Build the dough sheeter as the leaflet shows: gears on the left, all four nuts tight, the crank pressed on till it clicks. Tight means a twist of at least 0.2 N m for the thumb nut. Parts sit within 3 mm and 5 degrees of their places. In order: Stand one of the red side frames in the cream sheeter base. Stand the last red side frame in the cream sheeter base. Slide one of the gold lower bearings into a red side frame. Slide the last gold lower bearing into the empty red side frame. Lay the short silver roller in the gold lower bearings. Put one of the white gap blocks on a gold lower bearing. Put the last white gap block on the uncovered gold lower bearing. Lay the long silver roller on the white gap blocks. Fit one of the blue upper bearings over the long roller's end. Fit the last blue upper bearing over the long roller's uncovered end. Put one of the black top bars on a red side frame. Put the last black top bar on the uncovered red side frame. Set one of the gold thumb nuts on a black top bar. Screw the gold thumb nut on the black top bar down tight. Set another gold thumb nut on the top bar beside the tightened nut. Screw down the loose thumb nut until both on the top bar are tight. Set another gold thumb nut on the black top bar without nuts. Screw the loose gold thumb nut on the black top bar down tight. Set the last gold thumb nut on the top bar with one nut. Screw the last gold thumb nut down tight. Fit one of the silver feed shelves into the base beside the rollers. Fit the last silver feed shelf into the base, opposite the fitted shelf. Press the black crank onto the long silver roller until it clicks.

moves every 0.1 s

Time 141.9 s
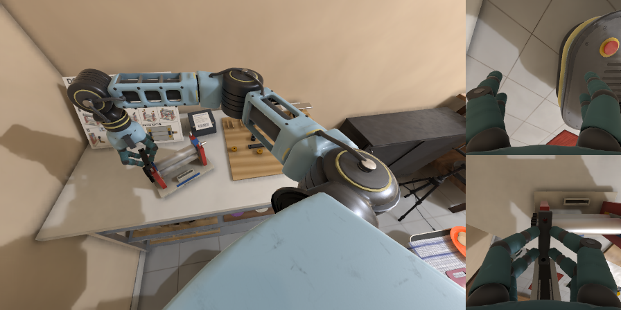C552 R429598324500600501579500561012t519488630i519516631m481515631r481486630e505550334 L440746186500600500572500570112t519566631i519434631m481434631r481566631e446616170 E456552

R502504499501497501500
R501506500
R501507500
R501507500
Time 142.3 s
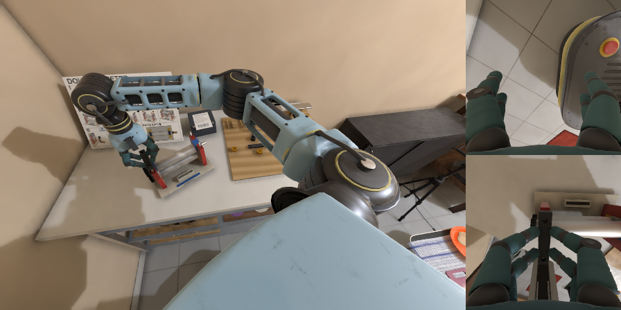C552 R429600324499600502578500563012t519488630i519516631m481515631r481486630e505551334 L440746186500600500572500570112t519566631i519434631m481434631r481566631e446616170 E456552

R501507499
R501507499
R501507499
R501506499
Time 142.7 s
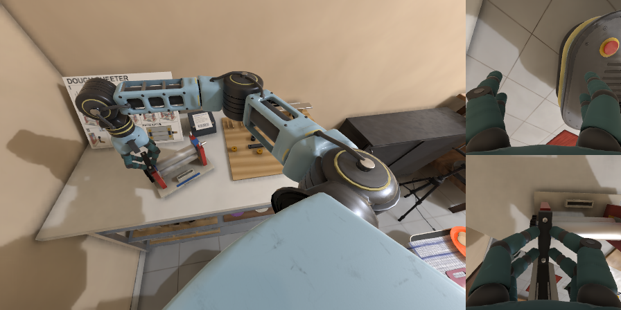C552 R429602324499600502578500563012t519488630i519516631m481515631r481486630e505552334 L440746186500600500572500570112t519566631i519434631m481434631r481566631e446616170 E456552

R501506500
R501506500t500511496r500518492
R501506500
hold
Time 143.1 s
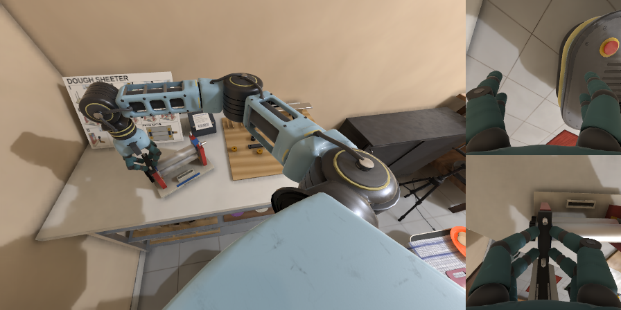C552 R429604324499600502578500563012t519487631i519516631m481515631r481486630e505553334 L440746186500600500572500570112t519566631i519434631m481434631r481566631e446616170 E456552

R501502499
hold
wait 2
Rt500506498i500490496m500491497r500509497
R501500500t500501500i500501500m500499500r500499500
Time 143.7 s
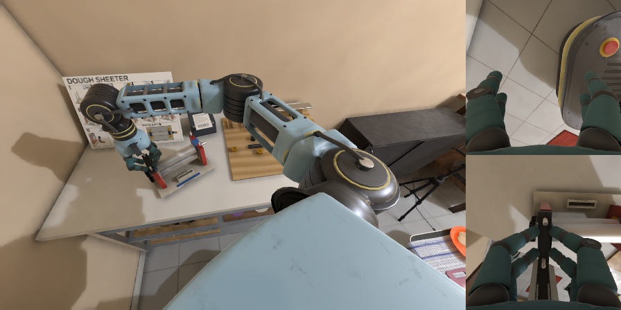C552 R429605324499600502578500563012t519487631i519516631m481515631r481486630e505553334 L440746186500600500572500570112t519566631i519434631m481434631r481566631e446616170 E456552

Rt500498500i500502500m500502500r500498500
R502497500t500496500i500504500m500504500r500496500
R504485501t500492500i500505500m500506500r500494500
R508471503500498500500m500506500r500494500
